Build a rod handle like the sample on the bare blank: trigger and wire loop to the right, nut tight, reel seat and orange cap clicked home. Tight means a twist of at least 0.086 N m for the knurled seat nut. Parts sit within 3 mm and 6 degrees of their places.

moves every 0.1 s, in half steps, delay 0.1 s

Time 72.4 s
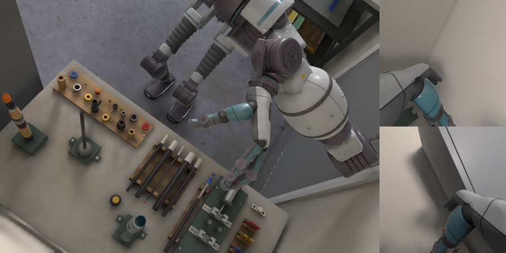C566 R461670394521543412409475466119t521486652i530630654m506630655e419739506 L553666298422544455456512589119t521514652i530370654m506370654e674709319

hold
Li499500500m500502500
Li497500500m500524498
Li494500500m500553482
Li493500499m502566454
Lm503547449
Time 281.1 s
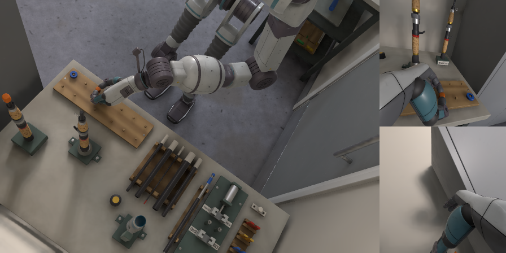C566 R461621394521543412409475466119t521486652i530630654m506630655e425683520 L490798388440573531548503587003t524460633i527427636m509446582e644787421

L497418471500494500500e471502475
L496410461500494500500e465502464
L495406457500494500500m500498499e457500455
L495406457500492500500e460494434
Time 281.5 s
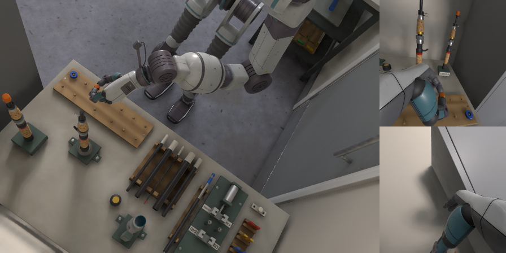C566 R461621394521543412409475466119t521486652i530630654m506630655e425683520 L489779381438573529544503590003t524460633i527427636m509445579e637787415

L494404455500492500500e460488419
L495406454500492500500e452488431
L495406457500492500500e442490447
L495406457500492500500e434488453
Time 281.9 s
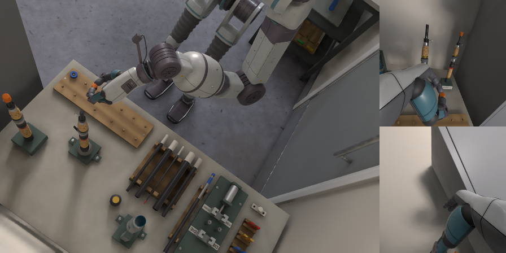C566 R461621394521543412409475466119t521486652i530630654m506630655e425683520 L487758370436573525538503592004t524460633i527427636m509444579e627785400

L495404457500492500500e442476426
L495406457499492498500e450464404
L495406454499492498500e443462414
L495406454500492500500e433466436
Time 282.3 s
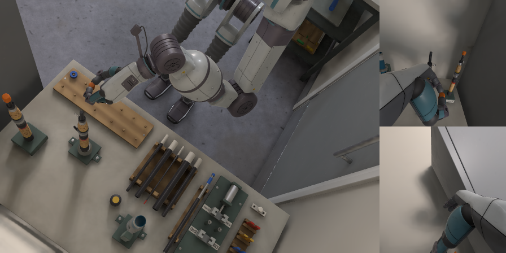C566 R461621394521543412409475466119t521486652i530630654m506630655e425683520 L486737360435573520533503595004t524460633i527427636m509444579e614778383

L495406457500492500500e433462439
L494406458500494500500e449444412
L494410453500492500500e457436408
L496422446500492500500
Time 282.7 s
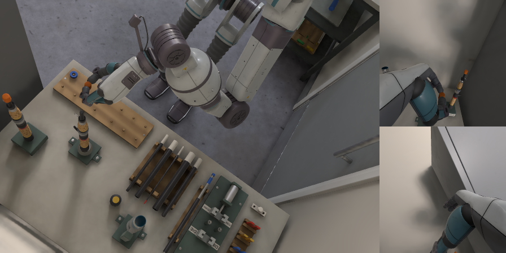C566 R461621394521543412409475466119t521486652i530630654m506630655e425683520 L485717350434573516527503596004t524460633i527427636m509444579e602767366

L494456437
L490492430499498498500
L492516438
L495524454
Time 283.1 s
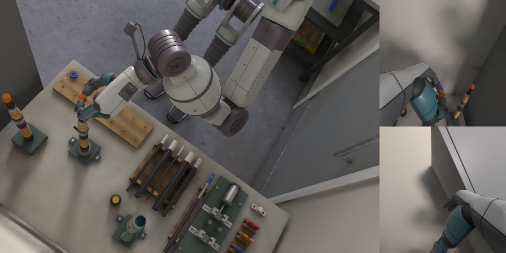C566 R461621394521543412409475466119t521486652i530630654m506630655e425683520 L483713336434574515525503597004t524460633i527427636m509444579e600762360

L498518476
hold
hold
hold
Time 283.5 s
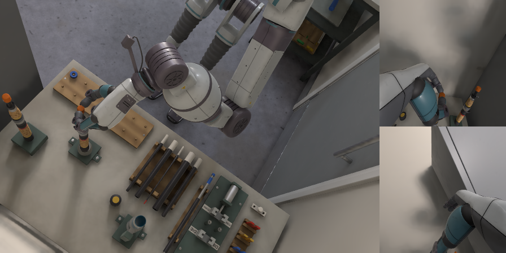C566 R461621394521543412409475466119t521486652i530630654m506630655e425683520 L483715333434573515525503597004t524460633i527427636m509444579e601763360

hold
hold
L500504500
L502508499
L502510499
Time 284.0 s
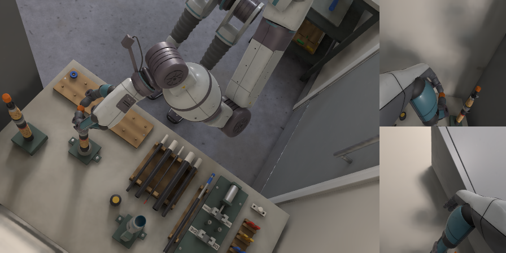C566 R461621394521543412409475466119t521486652i530630654m506630655e425683520 L483716333434573515525503597004t524460633i527427636m509444579e602763361

L499510498
L499510498
L500510500
L500512500
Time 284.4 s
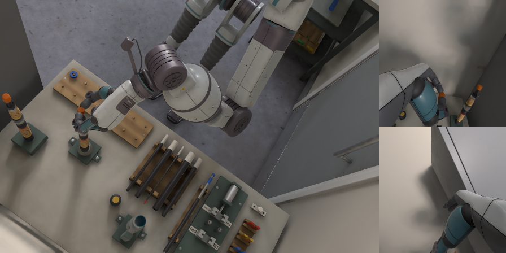C566 R461621394521543412409475466119t521486652i530630654m506630655e425683520 L483718333434573515525503597004t524460633i527427635m509444579e603764362

L500514500
L500510500e508502501
Le506498498
hold
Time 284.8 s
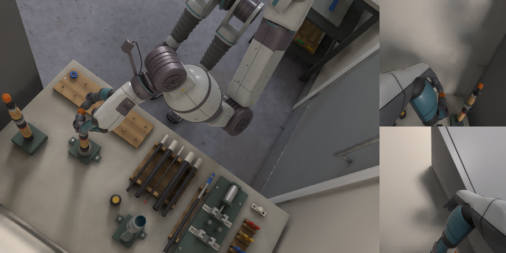C566 R461621394521543412409475466119t521486652i530630654m506630655e425683520 L483720333434573514525503597004t524460633i527427635m509444579e605765362

hold
Lt501494498i501506497
Lt500498499i500502499
Lt500501500i500499500
